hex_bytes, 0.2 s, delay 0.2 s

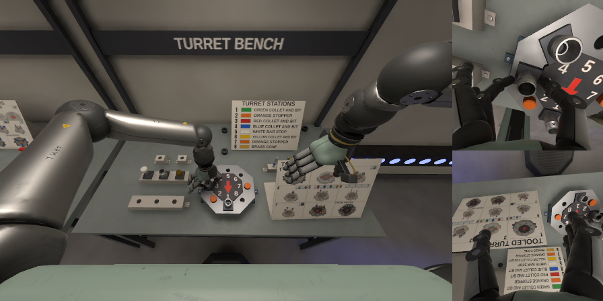R 263 396 240, 0 100 0, -100 0 0, 126, tips 0 -75 145, 23 74 147, 0 74 147, -23 74 147. L -85 657 341, -1 100 0, 97 1 24, 44, tips 0 31 144, 23 -91 138, 0 -30 146, -23 -92 138. Base. Head 0 50. Camera 750, 0 77 64, 100 0 0

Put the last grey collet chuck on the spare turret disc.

80080080080080080000080080080080080080080080080080080080085076A6AE8027F673C9FA8008008008007E47F68008008008007F17FC800800800800800
